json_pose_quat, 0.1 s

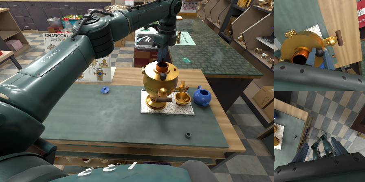R 335 -288 311, -1 0 -100, -57 -82 0, 72. L 631 135 247, 1 2 -100, 97 -25 0, 23. Base. Head 23 44. Camera 105 32 544, 66 28 -70, 39 -92 0
{"right": {"position": [0.335, -0.288, 0.311], "rotation": [0.001, 0.955, -0.297, -0.003], "gripper": 0.072}, "left": {"position": [0.631, 0.135, 0.247], "rotation": [0.004, -0.792, -0.611, -0.009], "gripper": 0.023}, "base": [0.000, 0.000, 0.000], "head": [0.406, 0.769]}

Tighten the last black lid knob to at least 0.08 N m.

{"left": {"position": [0.630, 0.135, 0.247], "rotation": [0.004, -0.792, -0.610, -0.009], "gripper": 0.020}}
